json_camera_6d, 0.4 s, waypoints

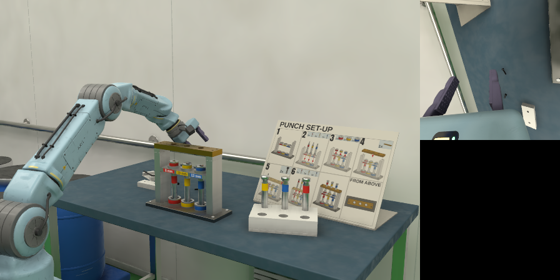R -51 36 1610, 64 72 26, -51 65 -56, 60. Base. Camera 497, 0 -98 -18
{"arm": {"position": [-0.051, 0.036, 1.610], "rotation": [0.571, -0.224, -0.789, -0.514, 0.652, -0.557], "gripper": 0.060}, "base": [0.000, 0.000, 0.000]}

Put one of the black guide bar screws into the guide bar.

{"arm": {"position": [-0.053, 0.078, 1.641], "rotation": [0.616, -0.720, -0.319, -0.034, 0.381, -0.924], "gripper": 0.060}, "base": [0.000, 0.000, 0.000]}
